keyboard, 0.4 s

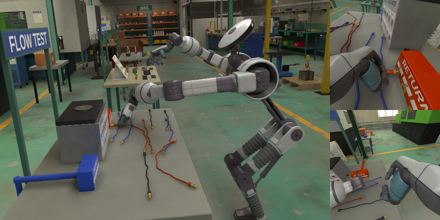R -85 314 2258, -20 83 -52, -93 1 37, 10, tips 24 37 133, 26 79 135, 8 54 93. L -343 661 1942, -59 81 -2, -19 -12 97, 0, tips 25 -47 133, 28 -66 136, 9 -56 78. Base. Camera 667, -1 28 96, 100 5 0

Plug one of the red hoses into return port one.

R> x1 L> a4 f4 s1
